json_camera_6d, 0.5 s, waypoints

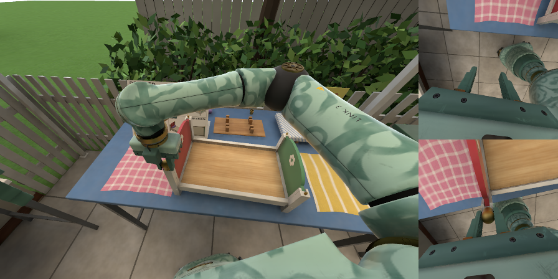R -129 78 418, 0 68 73, 99 8 -7, 25. L -388 108 272, 0 69 73, 97 19 -17, 50. Base. Head -14 47. Camera 1376, 0 -68 -73
{"right": {"position": [-0.129, 0.078, 0.418], "rotation": [0.109, -0.728, 0.677, 0.994, 0.081, -0.073], "gripper": 0.025}, "left": {"position": [-0.388, 0.108, 0.272], "rotation": [0.254, -0.703, 0.665, 0.967, 0.187, -0.171], "gripper": 0.050}, "base": [0.000, 0.000, 0.000], "head": [-0.239, 0.823]}

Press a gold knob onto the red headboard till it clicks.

{"right": {"position": [-0.129, 0.079, 0.419], "rotation": [0.109, -0.726, 0.679, 0.994, 0.080, -0.074], "gripper": 0.000}, "left": {"position": [-0.388, 0.108, 0.273], "rotation": [0.254, -0.702, 0.665, 0.967, 0.187, -0.171], "gripper": 0.050}, "base": [0.000, 0.000, 0.000], "head": [-0.240, 0.823]}
